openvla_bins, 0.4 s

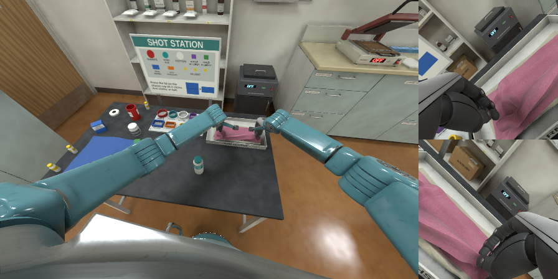R 248 -25 720, 0 62 78, 14 -77 62, 0, tips 18 44 122, 21 56 123, 4 45 125. L 52 -45 737, 0 63 78, -14 77 -62, 0, tips 14 -60 118, 22 -51 122, 4 -60 123. Base. Camera 608, 0 -63 -78

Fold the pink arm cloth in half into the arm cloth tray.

128 131 136 133 128 128 0 128 128 128 128 128 128 128 128 128 128 128 128 128 128 128 0 124 151 138 130 122 135 127 127 131 128 128 128
